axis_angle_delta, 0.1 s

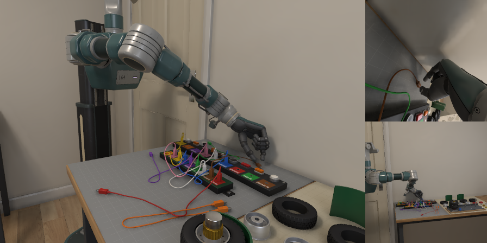R 666 19 29, 48 -45 -75, 68 73 0, 6, tips 15 31 124, 15 62 125, 6 43 75, -10 40 66, -22 39 59. Base. Camera 810 -708 293, -50 84 -21, 86 52 3

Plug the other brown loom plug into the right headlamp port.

position: 0.0 -0.1 -1.0; gripper: 0.7; thumb: 0.0 -0.1 0.0; index: -0.1 0.0 0.0; middle: 0.0 0.0 0.0; ring: 0.0 0.0 0.0; little: 0.0 0.0 0.1
base: 0.0 0.0 0.0
